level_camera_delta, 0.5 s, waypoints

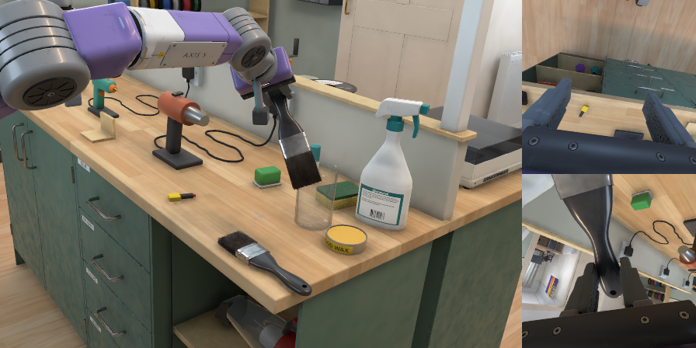R 44 262 990, 29 55 78, -91 41 6, 30. L -353 285 1003, 0 100 0, -63 0 78, 94. Camera 539, 2 39 92, 100 -6 0

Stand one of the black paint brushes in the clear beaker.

R563449508554543509470 L500500500
